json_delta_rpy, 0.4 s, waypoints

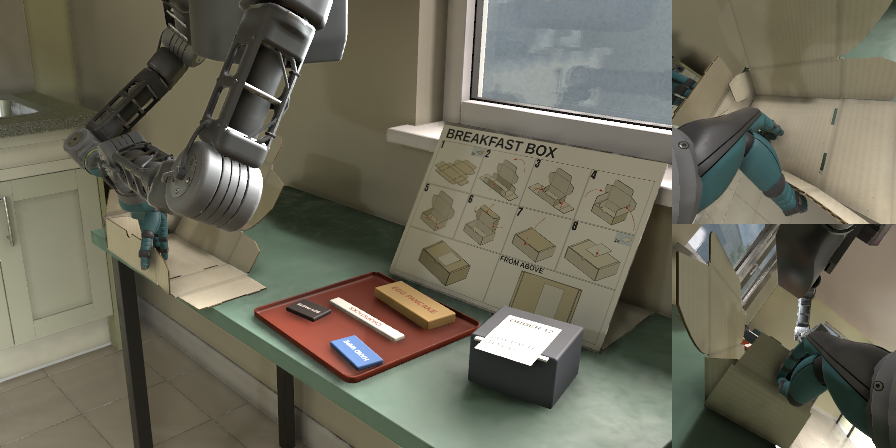R 157 -296 891, -10 67 -74, -11 73 67, 0, tips 16 47 119, 21 57 123, 4 59 123, -12 63 121. L 180 -103 830, 13 18 -98, 52 82 22, 96, tips 16 8 122, 21 -104 125, 4 -106 125, -13 -107 122. Base. Camera 507 1123 1330, -48 -81 -33, -86 51 0

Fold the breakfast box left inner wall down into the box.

{"right": {"position": {"x": -0.7, "y": 3.3, "z": -3.9}, "rotation": {"roll": 9.0, "pitch": 1.3, "yaw": 0.5}, "grip": 0.18, "thumb": {"thumb_x": -1.7, "thumb_y": -16.3, "thumb_z": 6.0}, "index": {"index_x": 0.3, "index_y": 7.4, "index_z": 2.9}, "middle": {"middle_x": 0.0, "middle_y": 3.7, "middle_z": 2.7}, "ring": {"ring_x": 0.0, "ring_y": 0.3, "ring_z": 0.2}}, "left": {"position": {"x": 3.8, "y": 9.0, "z": -9.6}, "rotation": {"roll": 2.8, "pitch": -1.2, "yaw": 0.4}, "grip": 0.87, "thumb": {"thumb_x": 0.0, "thumb_y": 0.2, "thumb_z": 0.2}, "index": {"index_x": 0.0, "index_y": -1.6, "index_z": 0.2}, "middle": {"middle_x": -0.6, "middle_y": 11.9, "middle_z": 2.4}, "ring": {"ring_x": 0.1, "ring_y": 0.0, "ring_z": 0.0}}, "base": {"forward": 0.0, "left": 0.1, "turn_left": 0.0}}
